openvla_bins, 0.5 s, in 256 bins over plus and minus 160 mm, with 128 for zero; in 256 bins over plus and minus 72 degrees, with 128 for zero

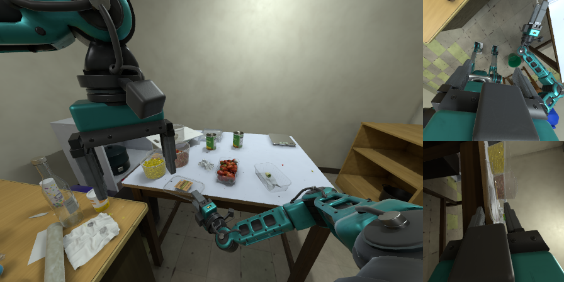R -68 247 605, -57 -31 76, -2 -92 -39, 46. L -120 57 235, 0 91 41, 82 -23 52, 94. Camera 481, 0 -91 -41

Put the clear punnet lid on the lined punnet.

123 125 135 128 128 128 123 128 128 128 128 128 128 255
